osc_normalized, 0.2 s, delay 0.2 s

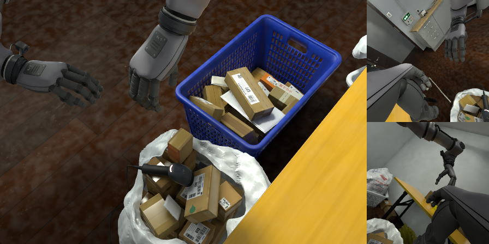R 544 -38 854, 30 54 -79, 30 73 61, 85, tips 15 -3 124, 25 97 125, 5 97 125, -15 97 122, -38 96 106. L 652 127 972, 9 13 -99, -41 91 8, 47, tips 15 -16 124, 23 -78 126, 5 -78 125, -14 -78 122, -35 -78 109. Base. Camera 1110 76 1551, -54 12 -84, 21 98 0

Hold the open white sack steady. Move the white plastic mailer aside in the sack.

[-0.001, 0.000, -0.109, 0.000, 0.000, 0.000, -0.78, 0.000, 0.000, 0.000, 0.000, 0.000, 0.000, 0.000, 0.000, 0.000, 0.000, 0.000, 0.000, 0.000, 0.000, 0.000, 0.001, 0.001, -0.105, 0.000, 0.000, 0.000, 0.01, 0.000, 0.000, 0.000, 0.000, 0.000, 0.000, 0.000, 0.000, 0.000, 0.000, 0.000, 0.000, 0.000, 0.000, 0.000, 0.000, 0.000, 0.000]
